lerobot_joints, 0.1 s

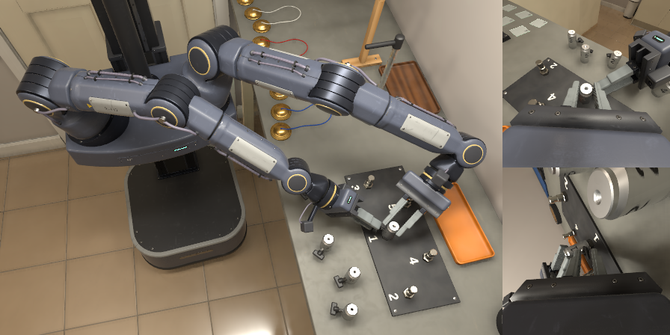R joints -58 96 -17 37 144 -1 143, 525 465 44, 54 71 -45, -41 -25 -88, 20. L joints 34 63 -47 39 77 102 56, 553 502 73, 39 -73 -56, -88 -47 0, 27. Torso joints 528. Camera 813 110 976, -48 11 -87, 25 97 -2
{"right_j1.pos": -58.1, "right_j2.pos": 96.0, "right_j3.pos": -16.6, "right_j4.pos": 37.4, "right_j5.pos": 144.3, "right_j6.pos": -0.9, "right_j7.pos": 142.7, "right_grip.pos": 18, "left_j1.pos": 33.5, "left_j2.pos": 63.3, "left_j3.pos": -46.7, "left_j4.pos": 38.9, "left_j5.pos": 76.9, "left_j6.pos": 102.0, "left_j7.pos": 55.6, "left_grip.pos": 24, "t1.pos": 528.2}

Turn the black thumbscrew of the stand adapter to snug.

{"right_j1.pos": -59.9, "right_j2.pos": 93.8, "right_j3.pos": -19.8, "right_j4.pos": 42.0, "right_j5.pos": 145.7, "right_j6.pos": 1.3, "right_j7.pos": 144.3, "right_grip.pos": 18, "left_j1.pos": 33.4, "left_j2.pos": 63.6, "left_j3.pos": -46.8, "left_j4.pos": 39.1, "left_j5.pos": 76.7, "left_j6.pos": 101.6, "left_j7.pos": 55.7, "left_grip.pos": 0, "t1.pos": 527.8}
